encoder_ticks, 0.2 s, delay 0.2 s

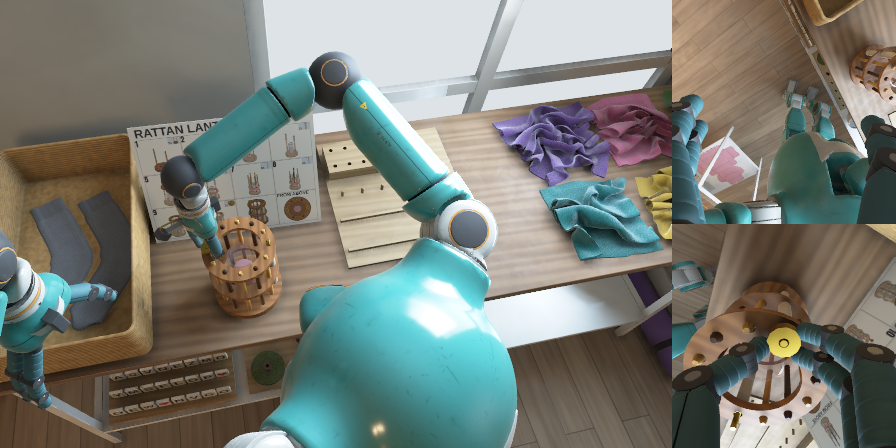R joints 120 39 -100 95 113 -70 85, 444 -14 222, -1 0 -100, 98 -20 0, 19, tips 0 -20 146, 12 18 146, -12 13 146. L joints 128 87 -69 107 -51 115 -15, 327 274 496, 0 -1 -100, 27 -96 1, 126, tips 0 75 145, 12 -74 147, -12 -74 147. Torso joints 471. Base. Camera -57 245 1162, 30 -42 -85, -78 -63 4
3415,2491,914,3129,3329,1248,3015,19,0,-20,146,12,18,146,-12,13,146,3503,3039,1258,3269,1470,3357,1873,126,0,75,145,12,-74,147,-12,-74,147,471,0,0,2048

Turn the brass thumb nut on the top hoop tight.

3463,2481,849,3130,3379,1295,3550,3,0,-9,142,12,10,143,-12,8,144,3505,3038,1258,3268,1471,3357,1874,126,0,75,145,12,-74,147,-12,-74,147,471,0,0,2048
